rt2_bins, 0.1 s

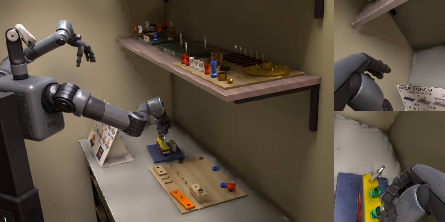R 657 -298 954, -3 2 -100, 99 15 -3, 15, tips 17 31 123, 25 62 125, 6 63 125, -13 41 60. L 556 87 1356, 0 0 -100, -100 0 0, 96, tips 17 13 122, 29 -106 123, 6 -107 125, -18 -107 121. Base. Camera -1045 -1360 1779, 81 49 -33, 49 -87 -7

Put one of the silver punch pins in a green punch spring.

0 128 128 127 128 128 128 253 128 128 128 128 128 128 128 128 128 128 128 128 128 128 128 128 128 128 0 128 128 128 128 128 128 128 128 128 128 128 128 128 128 128
